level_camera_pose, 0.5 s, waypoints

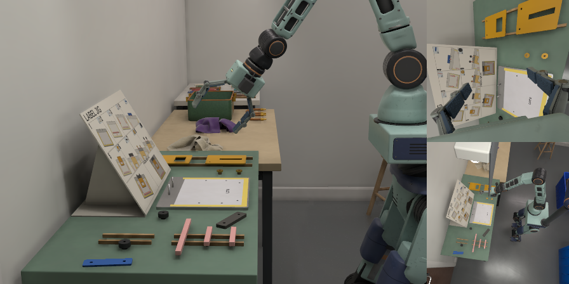R -5 328 1696, -60 79 12, 79 57 22, 138. Base. Camera 514, 0 23 97, 100 2 0
R499582674440579512579557522138 B500500500

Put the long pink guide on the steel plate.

R488581633432567470489531594138
